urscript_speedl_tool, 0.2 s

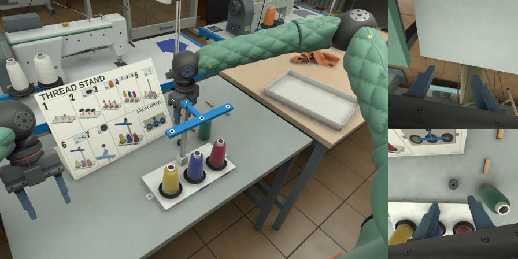R 6 605 735, 0 100 0, 61 0 79, 50. L -291 563 337, 26 90 -35, 81 0 59, 63. Base. Camera 745, 5 67 74, 100 -8 0

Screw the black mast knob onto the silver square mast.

speedl(in_tool([0.006, 0.005, 0.197, -0.01, -0.03, -0.15]), a=5) # right
rq_move(139) # right
speedl(in_tool([0.000, 0.000, 0.000, 0.00, 0.00, 0.00]), a=5) # left
rq_move(110) # left
set_base([0.000, 0.000, 0.00])
